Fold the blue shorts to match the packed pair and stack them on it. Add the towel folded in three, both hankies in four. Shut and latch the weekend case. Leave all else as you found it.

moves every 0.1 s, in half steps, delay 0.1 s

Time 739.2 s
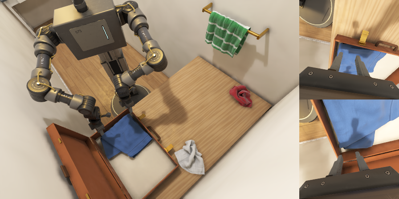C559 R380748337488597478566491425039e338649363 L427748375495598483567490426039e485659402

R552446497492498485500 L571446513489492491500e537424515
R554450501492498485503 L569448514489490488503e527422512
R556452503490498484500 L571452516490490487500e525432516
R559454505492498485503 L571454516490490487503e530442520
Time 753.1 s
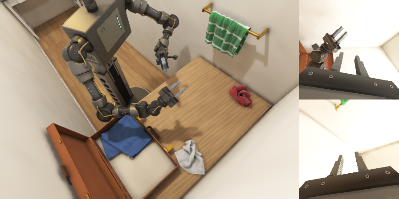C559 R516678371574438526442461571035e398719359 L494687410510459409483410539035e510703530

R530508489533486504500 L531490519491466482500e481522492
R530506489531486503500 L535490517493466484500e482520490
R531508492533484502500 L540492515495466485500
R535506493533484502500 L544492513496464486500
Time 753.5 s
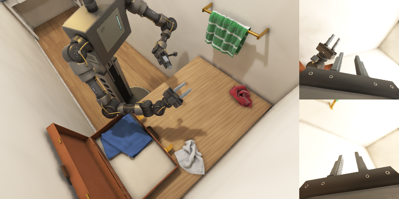C559 R522680369573434519436445554035e404721366 L501685414524452416464415538035e506708529

R536506494531486503500 L548492512499464486500
R536504494531486503500 L551494511499464486500
R536504494531484503500 L551492511497464485500
R536504494530484502500 L549494513500464487500
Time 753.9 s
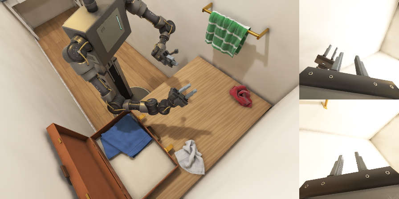C559 R529681367572432512432434533035e412722373 L511683416539447424447420528035e503711526

R536506494530486502500 L551494511503464490500
R535504496530486499500 L551496511506464490500e495504478
R535502496530486499500 L551496511508464491500e495504478
R537504497528486501500 L553494511508464491500e487510478
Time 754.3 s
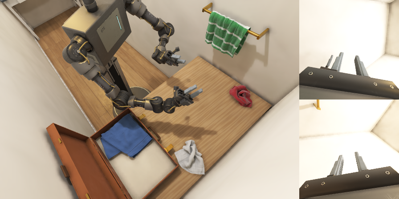C559 R537682366571430505430430511035e420721379 L521683418552446434435425512035e500713522

R537502497528486501500 L555496510508464491500e477520481
R534502497526488501500 L549498510508468491500e472524481
R530502499521488500500 L542498509506472492500e473522482
R523502498516492500500 L533498507504478495500e480512483
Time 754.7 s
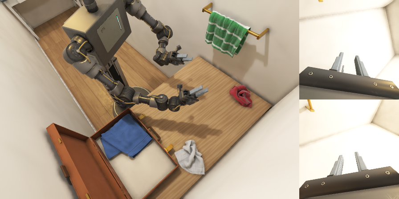C559 R544683366571429499430430492035e428718385 L531682420563445445430429492035e497716519

R517500499513494500500 L525498505503484497500
hold
L504500501501496498500
hold
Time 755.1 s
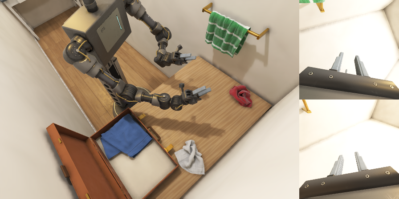C559 R547683365571430496430431484035e433715387 L536682421566445450430430484035e494718516

hold
B500500501
B502500508
B505500523
R503500503 L502500501 B508500540
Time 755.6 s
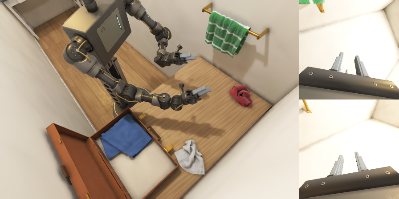C559 R547683366571430497430430483035e433715387 L536681421567444450430431483035e494718516

R508502506 L505502504 B511501555
L505502507 B514501565
R502500507 B515501572
R500500503 L500500503 B515501574
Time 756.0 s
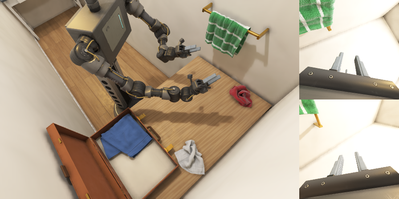C559 R566683388571430507433430474035e450715393 L547682441573445460433431473035e492718529

B515501571
B514501565
B511501554
R500500497 B508500541
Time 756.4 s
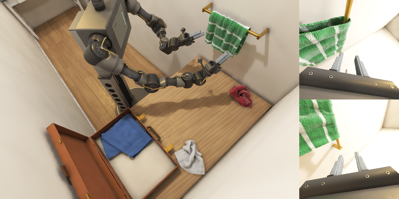C559 R586683424568430521440430461035e472715405 L557682472580445476440431460035e485718547

R497498495 L497498497 B505500524
L497496495
R496500492 L498498493
hold
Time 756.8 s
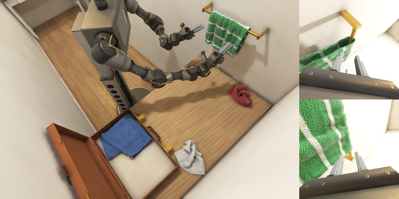C559 R593683440566430526443430456035e480715411 L559682485581445482443431456035e482718554

hold
hold
hold
hold
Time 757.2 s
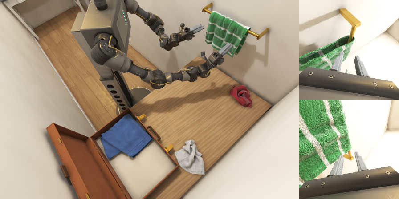C559 R592683438566430526443430456035e480715410 L559682484581445482443431456035e482718553

R498498499
hold
hold
hold
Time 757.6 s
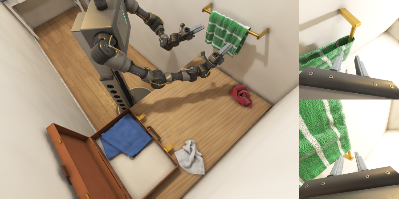C559 R592683438566430526443430456035e480715410 L559682484581444482443431456035e482718553

R500504500 L500504500
R500516500e500516500 L500516500e500516500
R500530500e500532500 L498530499e500532500
R500544500e500546500 L500544500e500544500
R500552500e500544500 L502552501e498548499
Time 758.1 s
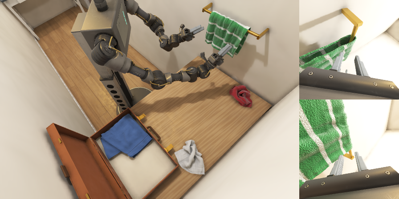C559 R592686438566430526443430456035e480718410 L559685484581444482443431456035e482721553

R500556500e502544501 L500556500e496548499
R500550500e502544501 L498550499e498546499
R500544500e502544501 L500544500e500546500
R500542500e500546500 L500542500e500546500
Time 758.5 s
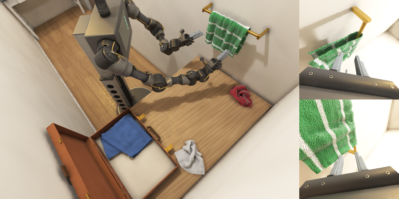C559 R592697438566430526443430456035e480727410 L559695484581444482443431456035e481730553

R500544500e500546500 L500544500e500546500
R500544500e500546500 L500546500e500546500
R500544500e500546500 L500544500e502544501
R500546500e500546500 L500546500e500546500
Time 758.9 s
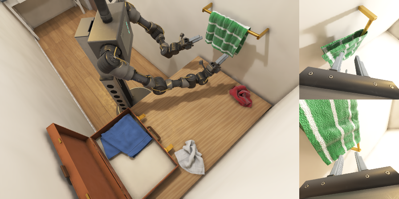C559 R592706438566430526443430456035e480736410 L559704484581444482443431456035e481739553

R499546502e500546500 L500546500e500546500
R499546502e500546500 L500546500e500546500
R498544499e500546500 L500544500e500546500
R498540499e500546500 L500540500e502544501
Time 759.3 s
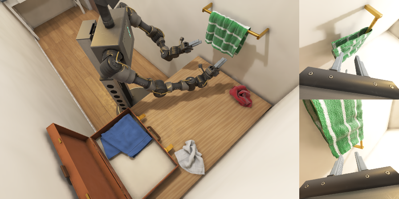C559 R592715439566430526443430456035e480745411 L559714484581445482443431456035e481749553

R500532500e498546499 L500534500e505540504
R500520500e500534497 L499520502e506528502
R500508500
hold
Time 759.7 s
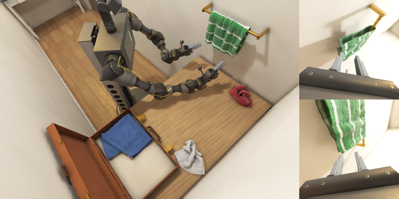C559 R592721439566430526443430456035e480754410 L559720484581445482443431456035e482756553

hold
L498502499
hold
hold
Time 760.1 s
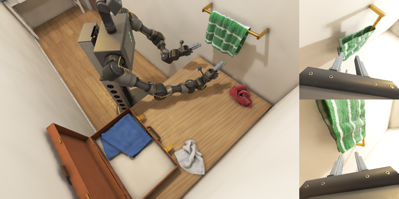C559 R592721439566430526443430456035e480754410 L559720484581444482443431456035e482757553

R503500503 L503500500
R506498505 L506498500
R513498509 L512498502500498497500
R519498511501498498500 L516498503
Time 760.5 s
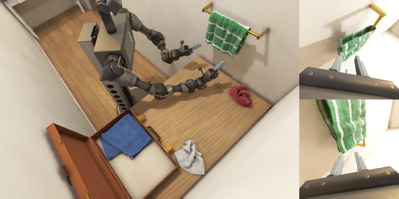C559 R593721439566430526443430456035e480753411 L560720484581444482443431456035e482756553

R524494515 L520498501500498497500
R525492516 L523496501500498497500
R525490516 L524496499500496497500
R525488514501498498500 L524494499500496497500
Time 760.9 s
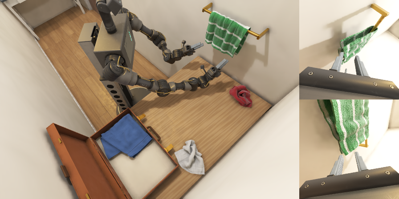C559 R598720442565429526443431455035e485748414 L564720485580442484442432455035e483756551

R524486512 L523494498
R522484514 L524492499501500498500
R521484512 L525488498
R521480510 L524482497
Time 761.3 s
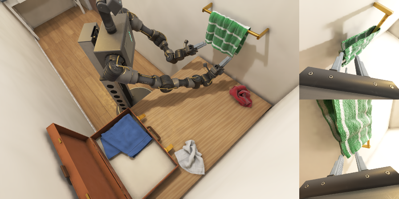C559 R602718445564428527443432454035e492740417 L569718484580441485442433454035e485754549

R518478507 L522482495
R516478506 L520482496
R512484505 L515486495
R507486504 L511488496
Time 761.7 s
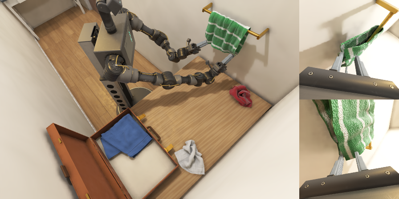C559 R606713446564428527443432454035e496733419 L573715483579441484442433454035e488752547

hold
hold
R500500500 L500500500
hold
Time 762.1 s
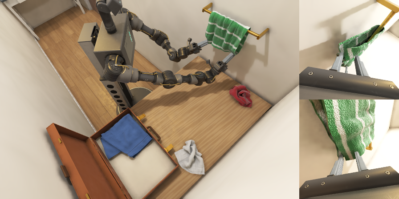C559 R607712446564428527443432454035e497731420 L574714483580441484442433454035e489751546

hold
R500500500
hold
hold
R500500500500500500503
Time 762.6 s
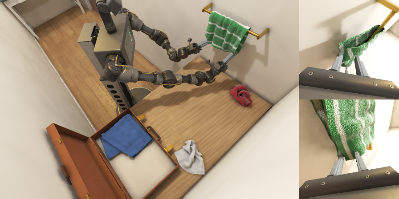C559 R607712446564428527443432454035e497731420 L574714483580441484442433454035e489751546

R497500500501502498500 L497502500501498498500
R494502500503504500504 L496504502503498497504
R492504501507504501500 L493508499502500494500
R489506501510506501500 L492508501504500493504
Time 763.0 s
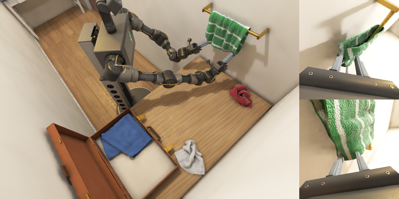C559 R606712446564428525442432454039e497732420 L574714483579441485442434453038e489751546

R487504500513508500500 L490508499506500490500
R487504500516510500505 L490508499508498488503
R488504498516510500500 L491506498508498488500
R491502498516510500503 L493504496506500490500
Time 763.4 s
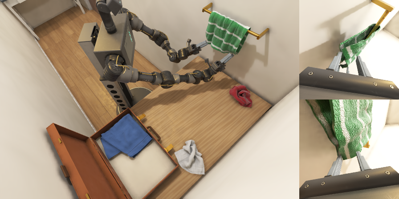C559 R604713446566427518441435452044e493736424 L572715483576437483438439451045e488752546

R494502495516510500500 L494500498506500490500
R493500496517510501500 L494500498506498490505
R495500496517510501500 L496500499508498488500
R497500495516510500503 L497500497506500490500
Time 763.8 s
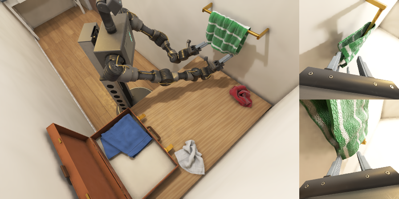C559 R603714446567426503437441449047e492737429 L571716483570432480434447447050e488752545

R500498497511508499500 L497496497506500492500
R500496497507504501500 L500494497504500495500
R503490497 L501488496
R504484495 L502482494
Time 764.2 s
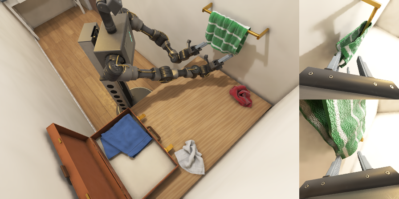C559 R602714445567426494435445448050e492735434 L571716482567429478431453445050e489751545

R507480495 L505478494
R508480496 L507478495
R508484496 L505482497
R505488497 L503486497
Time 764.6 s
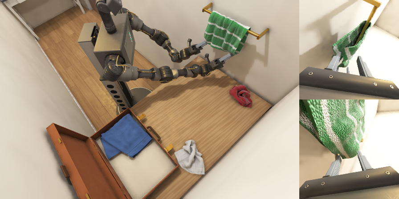C559 R604710444567426493435445447050e492735433 L571712481566429478431453445050e490750545

L501492498
hold
hold
hold
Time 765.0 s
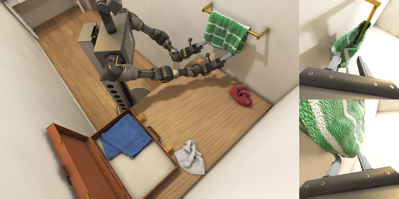C559 R604709444567426493435445447050e493734433 L572710481566429478431453445050e491749545

hold
hold
hold
L501502498
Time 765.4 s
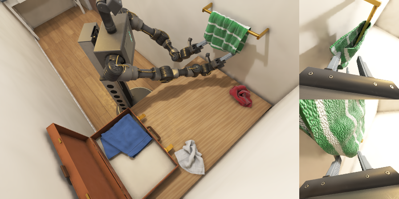C559 R604709444567426493435445447050e493734433 L572710481566429478431453445050e491749545

hold
hold
R500498500
hold
hold
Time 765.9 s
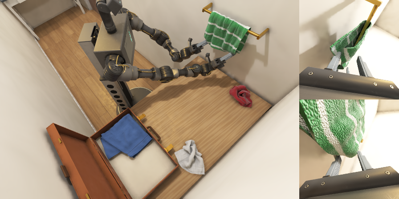C559 R604709444567426493435445447050e493734433 L572710481566429478431453445050e491749545

R500504500 L498504499
R500518500e503512503 L498516499e506512500
R500534500e502532501 L500534500e504530501
R500546500e500546500 L502544501e504542501
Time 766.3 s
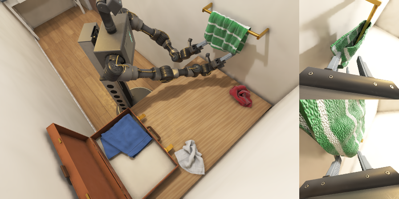C559 R604710444567426493435446447050e493734433 L572712480566429478431453445050e491750545

R500540500e500542500 L502538501e502540501
R500526500e500528500 L500524500e502526501
hold
hold
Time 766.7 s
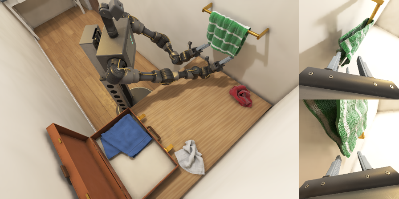C559 R605718444567426494435445448050e493742433 L572719481566429478431453445050e492757545

hold
hold
hold
hold
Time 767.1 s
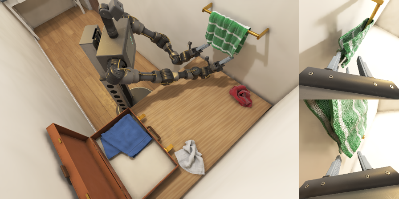C559 R604718444567426493435445447050e493742433 L572719481566429478431453445050e492757545

hold
hold
hold
hold
